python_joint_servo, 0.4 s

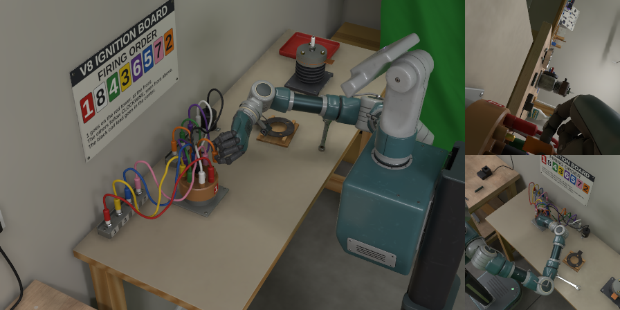R joints 37 54 -36 100 129 -63 -145, 527 -98 135, 63 69 -36, -73 68 3, 3, tips 18 34 106, 19 58 108, 7 45 63, -10 42 56, -22 42 51. Torso joints 675. Base. Camera -128 1003 1209, 36 -68 -64, -88 -48 0
arm.servo_j([0.642, 0.947, -0.625, 1.741, 2.258, -1.093, -2.524])
arm.gripper.move(0.003)
arm.move_thumb(0.018, 0.034, 0.106)
arm.move_index(0.019, 0.058, 0.108)
arm.move_middle(0.007, 0.045, 0.063)
arm.move_ring(-0.010, 0.042, 0.056)
arm.move_little(-0.022, 0.042, 0.051)
torso.move(0.675)
base.move(0.000, 0.000, 0.000)

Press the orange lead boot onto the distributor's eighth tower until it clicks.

arm.servo_j([0.655, 0.925, -0.635, 1.728, 2.239, -1.085, -2.512])
arm.gripper.move(0.000)
arm.move_thumb(0.019, 0.049, 0.097)
arm.move_index(0.021, 0.043, 0.099)
arm.move_little(-0.021, 0.041, 0.052)
